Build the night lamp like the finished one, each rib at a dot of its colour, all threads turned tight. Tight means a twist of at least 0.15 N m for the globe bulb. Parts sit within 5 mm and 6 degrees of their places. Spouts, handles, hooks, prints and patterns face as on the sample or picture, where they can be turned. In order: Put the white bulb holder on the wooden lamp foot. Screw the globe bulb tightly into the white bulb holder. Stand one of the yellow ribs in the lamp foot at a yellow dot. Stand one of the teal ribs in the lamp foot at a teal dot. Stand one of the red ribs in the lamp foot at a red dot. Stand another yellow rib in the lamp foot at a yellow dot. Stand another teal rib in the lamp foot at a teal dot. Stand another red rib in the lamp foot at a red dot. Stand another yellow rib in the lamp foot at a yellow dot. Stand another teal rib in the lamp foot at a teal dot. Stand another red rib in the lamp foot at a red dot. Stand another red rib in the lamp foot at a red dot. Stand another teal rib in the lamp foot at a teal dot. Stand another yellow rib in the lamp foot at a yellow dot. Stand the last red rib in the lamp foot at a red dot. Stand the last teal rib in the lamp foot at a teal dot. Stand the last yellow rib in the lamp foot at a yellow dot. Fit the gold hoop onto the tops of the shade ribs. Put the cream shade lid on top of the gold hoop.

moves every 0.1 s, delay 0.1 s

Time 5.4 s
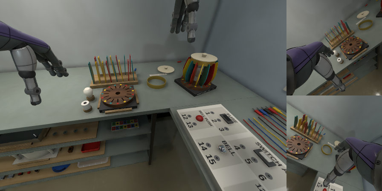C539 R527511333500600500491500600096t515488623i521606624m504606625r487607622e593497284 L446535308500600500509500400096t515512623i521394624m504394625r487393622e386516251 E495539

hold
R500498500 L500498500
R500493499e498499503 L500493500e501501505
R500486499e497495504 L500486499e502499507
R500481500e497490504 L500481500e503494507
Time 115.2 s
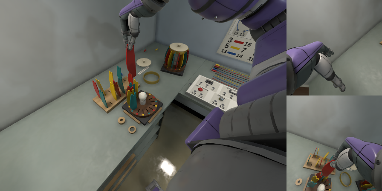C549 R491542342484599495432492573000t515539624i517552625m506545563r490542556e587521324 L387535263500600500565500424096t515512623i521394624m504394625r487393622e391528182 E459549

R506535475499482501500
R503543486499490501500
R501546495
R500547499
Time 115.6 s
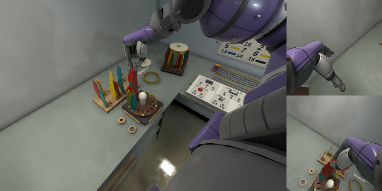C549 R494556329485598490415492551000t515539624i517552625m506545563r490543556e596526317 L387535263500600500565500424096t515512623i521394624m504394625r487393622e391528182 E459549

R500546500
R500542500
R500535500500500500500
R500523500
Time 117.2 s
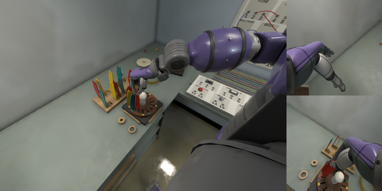C549 R495587331485598489413492549000t515539624i517552625m506545563r490543556e597529315 L387535263500600500565500424096t515512623i521394624m504394625r487393622e391528182 E459549

R500511500
R500511500
R500508500
R500506500
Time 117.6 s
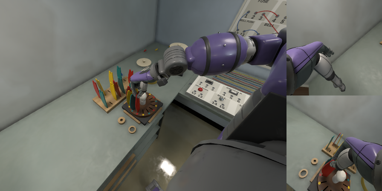C549 R495592332485598489413492548000t515539624i517552625m506545563r490543556e597530316 L387535263500600500565500424096t515512623i521394624m504394625r487393622e391528182 E459549

hold
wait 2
R500502500t505523490i504478490
R500504500
R500507501
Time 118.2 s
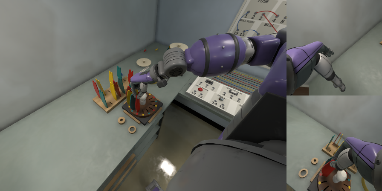C549 R495593332485598489413492548000t515539624i517552625m506545563r490543556e596530316 L387535263500600500565500424096t515512623i521394624m504394625r487393622e391528182 E459549

R500509501
R500511501499500499500
R500511501
R500510502
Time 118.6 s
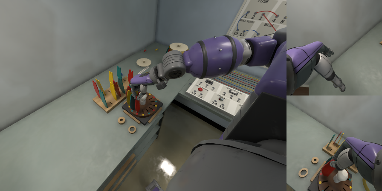C549 R495596332485598489413492548000t516540624i517552626m506545563r490543556e595531317 L387535263500600500565500424096t515512623i521394624m504394625r487393622e391528182 E459549

R501507501
Ri504477489
hold
hold
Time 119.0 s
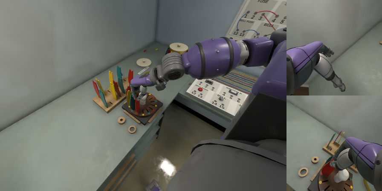C549 R495597332485598488413492548000t516540624i517552626m506545563r490543556e595531318 L387535263500600500565500424096t515512623i521394624m504394625r487393622e391528182 E459549

R501504501t502512496i502488495
R501503501t500501500i500499500
R501502501t500499500i500501500
R500500500t500498500i500501500
R500494500i500501499
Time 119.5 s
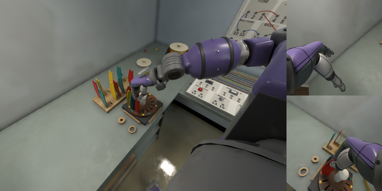C549 R495597332485598488413493548000t516538624i517555626m506545563r490543556e595531317 L387535263500600500565500424096t515512623i521394624m504394625r487393622e391528182 E459549

R499486500t500498500i499502500
R499475501500501500500t500496499i499504499
R497465504500504500500
R492461510500510499500t500499500i500504500m500500502r500498504
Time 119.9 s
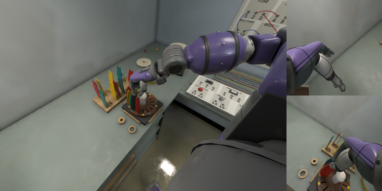C549 R495589332485598489413493550001t515535624i516557625m506545563r490543556e596530317 L387535263500600500565500424096t515512623i521394624m504394625r487393622e391528182 E459549

R486462516500517498500t500500501m500499507r500499505
R479473524501524497500m500499505r500499505
R474484531501531497500m500498505r500499505
R472493533501534497500i499500500m500498504r500499505e450495533
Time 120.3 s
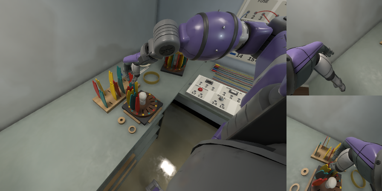C549 R488575341486599493431495573002t515534624i516560626m506544568r490542561e590529322 L387535263500600500565500424096t515512623i521394624m504394625r487393622e391528182 E459549

R471498534501535496500r500499504
R471499535501535496500m500500502
R470500535500536496500m500501502
R470502535499535496500
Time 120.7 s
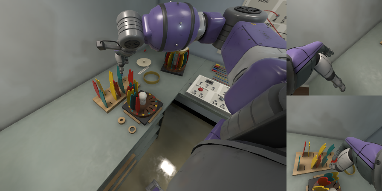C549 R476573356489599500477497597001t515534624i515560626m506542572r490540566e566527335 L387535263500600500565500424096t515512623i521394624m504394625r487393622e391528182 E459549

R470503536499536496500
R471506536499536496500m500501501e431499502
R471511535498535497500m500501501e430501495
R474517531498531498500e436507490
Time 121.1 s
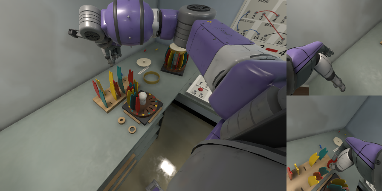C549 R463575372495600501530500595002t515534624i515560626m507543573r490540566e537527339 L387535263500600500565500424096t515512623i521394624m504394625r487393622e391528182 E459549

R478524526499526498500e442512486
R483528523499522498500e445514482
R485530519499519499500
R489529514500514500500
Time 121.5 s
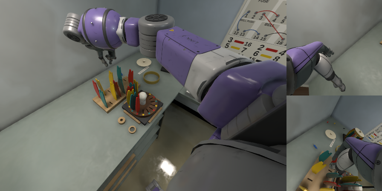C549 R454584383498600499564502577002t515534624i515560626m507544574r490540566e511531334 L387535263500600500565500424096t515512623i521394624m504394625r487393622e391528182 E459549

R495523507501507500500
R499513504
hold
hold
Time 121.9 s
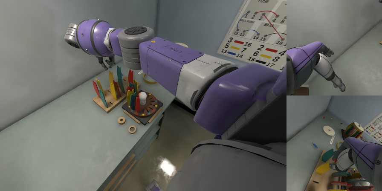C549 R452592385498600499571502570002t515534624i515560626m507544574r490540566e498536327 L387535263500600500565500424096t515512623i521394624m504394625r487393622e391528182 E459549

R500501500
hold
hold
R500503502499500499500
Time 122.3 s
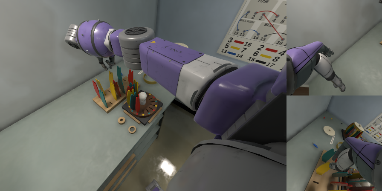C549 R452593385498600499571502571002t515534624i515560626m507544574r490540566e499536327 L387535263500600500565500424096t515512623i521394624m504394625r487393622e391528182 E459549

R499506503
R498508502498501499500
R499510502
R499512500
